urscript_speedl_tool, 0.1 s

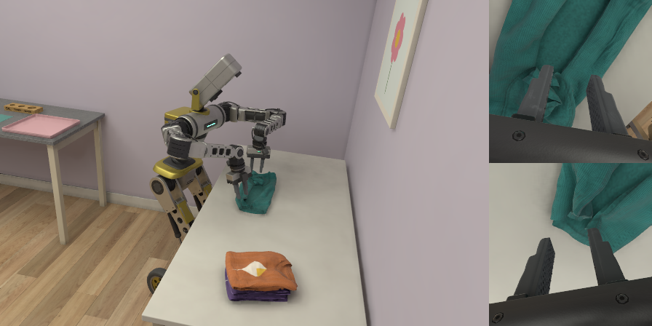R 62 875 1575, 23 97 -4, 73 -14 67, 36. L 127 828 1749, -2 100 1, -100 -2 -8, 36. Base. Camera 1735, 3 41 91, 100 -8 0

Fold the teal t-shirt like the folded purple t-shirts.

speedl(in_tool([0.010, -0.003, -0.006, 0.03, 0.03, -0.32]), a=5) # right
rq_move(172) # right
speedl(in_tool([0.055, -0.042, 0.000, -0.05, -0.03, -0.71]), a=5) # left
rq_move(172) # left
set_base([0.000, 0.000, 0.00])
